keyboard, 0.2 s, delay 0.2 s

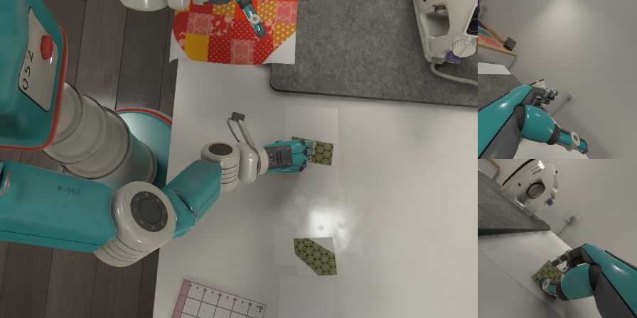R 104 828 164, 47 83 29, 87 -48 -3, 12, tips 10 16 82, 10 47 83, 4 29 49, -6 26 44, -14 25 40. L 48 515 254, 70 -6 -71, -71 -7 -70, 63, tips 10 8 81, 14 -69 82, 3 -70 83, -8 -70 80, -19 -69 68. Camera 845, 0 99 17, 100 0 0

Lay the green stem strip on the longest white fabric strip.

R> a3 r18 s3 i5 q2 j2 z12 thumb 0 -4 0 index 0 4 0
